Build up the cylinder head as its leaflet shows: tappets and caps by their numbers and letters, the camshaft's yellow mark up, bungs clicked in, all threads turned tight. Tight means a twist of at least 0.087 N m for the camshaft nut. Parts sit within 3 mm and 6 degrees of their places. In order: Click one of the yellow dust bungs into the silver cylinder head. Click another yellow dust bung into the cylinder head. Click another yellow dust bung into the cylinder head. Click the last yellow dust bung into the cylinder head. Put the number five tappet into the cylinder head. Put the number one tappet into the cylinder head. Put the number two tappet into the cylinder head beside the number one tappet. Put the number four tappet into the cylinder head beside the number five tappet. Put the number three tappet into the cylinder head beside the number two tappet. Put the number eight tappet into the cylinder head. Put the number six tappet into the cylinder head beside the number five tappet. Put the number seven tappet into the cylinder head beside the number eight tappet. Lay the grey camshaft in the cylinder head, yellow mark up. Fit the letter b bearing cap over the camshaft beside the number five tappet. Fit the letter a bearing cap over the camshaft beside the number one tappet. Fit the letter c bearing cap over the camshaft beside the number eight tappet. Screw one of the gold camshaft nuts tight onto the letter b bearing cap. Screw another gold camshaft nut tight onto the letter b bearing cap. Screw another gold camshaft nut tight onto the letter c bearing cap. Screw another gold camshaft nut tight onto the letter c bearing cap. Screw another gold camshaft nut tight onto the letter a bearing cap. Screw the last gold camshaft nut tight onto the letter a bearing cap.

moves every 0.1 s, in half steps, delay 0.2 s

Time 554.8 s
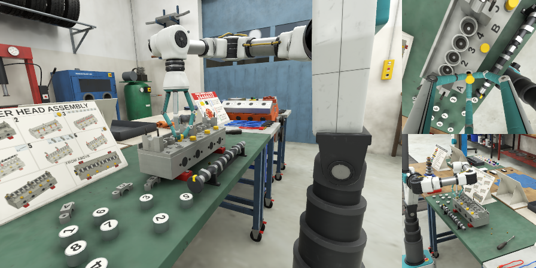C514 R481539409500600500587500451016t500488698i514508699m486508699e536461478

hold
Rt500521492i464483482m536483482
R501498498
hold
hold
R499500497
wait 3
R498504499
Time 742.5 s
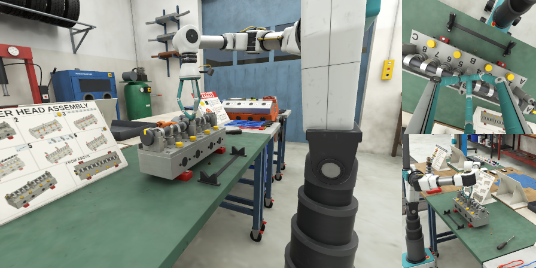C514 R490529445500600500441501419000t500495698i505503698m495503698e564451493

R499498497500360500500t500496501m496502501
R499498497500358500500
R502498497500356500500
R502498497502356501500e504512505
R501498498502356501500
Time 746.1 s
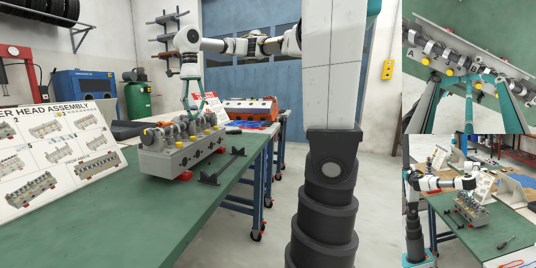C514 R490529445499600500563500578000t500496698i506503698m495503699e565458494

R501506496500646500500t500512495i482491492m518490491
R502506497500646500500t500513495i481490492m519489491e503492499
R502506497500648500500t500514494i480489491m521488490
R502506497500648500500
R501506498498646499500
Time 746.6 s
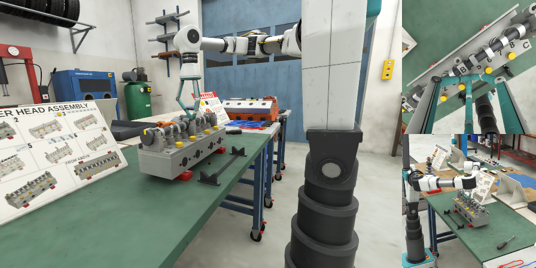C514 R490529445499600500599501483000t500495698i505502698m495503698e565456494

R501506498498646499500e504494501
R501506498498646499500
R502506497501646498500
R502506497501646498500
R502506497501646498500e502494501
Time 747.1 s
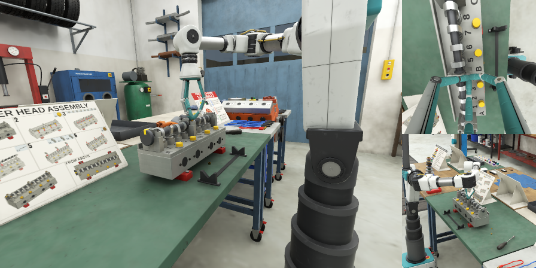C514 R490529445500600500532500405000t500495698i505502698m495502698e565454493

R502506497500640500500
R502504497500600500500
R502504497500554500500
hold
hold
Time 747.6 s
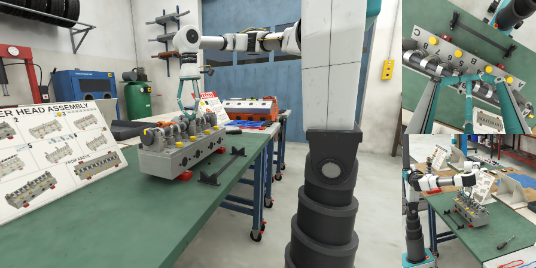C514 R490529445500600500443500418000t500495698i505502698m495502698e564452493

hold
R502492497
R502482497498492499500t500510496i485492494m515492493
R502480497500450500500t500502500i495498499m505498498
R502482497500404500500t500496502i502501501m498502501e506498502
R502492497500368500500t500495502i504501501m495502501
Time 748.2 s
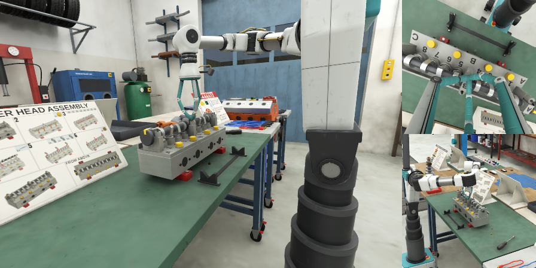C514 R490529445500600500441501419000t500496698i505503699m495503699e564452493

R501498498500354500500
R499500497500350500500i501501500
R501498498502350501500
R501498496502352501500e505508503
R501498496502352501500
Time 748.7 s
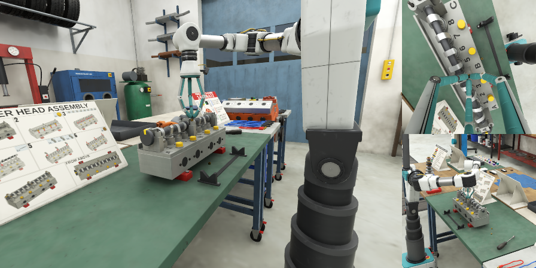C514 R490527445500600500525500403005t500491700i508504700m492504699e565453493

R501498496500350500500
R501498498500350500500
R501498498500350500500
R501498498502352501500e503512502
R501498496502350501500
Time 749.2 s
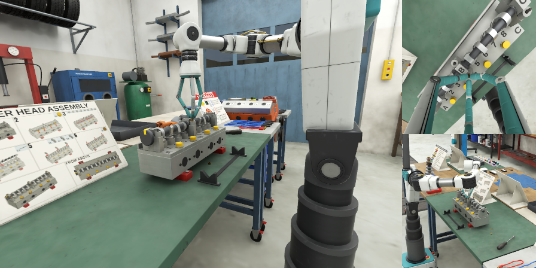C514 R490527445500600500598500479005t500491700i508505699m492504699e565456494

R501498496500350500500
R501498496500350500500e503510502
R501498498500350500500
R501498498500350500500
R501498498500350500500e502510501
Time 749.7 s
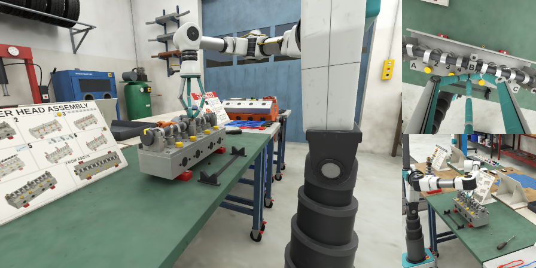C514 R490527445500600500563500578005t500491700i508505699m492504699e564458494

R499498497500352500500
R499498497500352500500
R501498496500352500500e502508501
R501500498500350500500
R499504497500350500500
